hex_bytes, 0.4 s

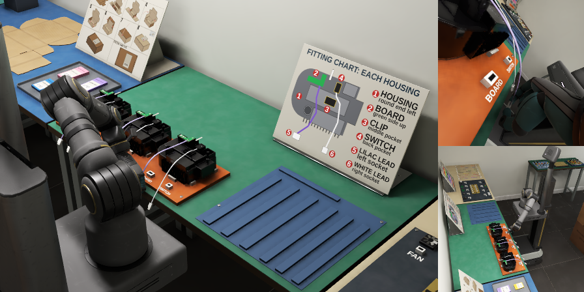R -243 1086 1436, -3 100 -7, 65 -3 -76, 5, tips 15 26 91, 15 49 92, 5 37 54. Base. Camera 1079, -1 55 84, 100 1 0

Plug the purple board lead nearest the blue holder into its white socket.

8EE7E663581EB8878DFFF8008008007FD7F27F980080D7F5800800800
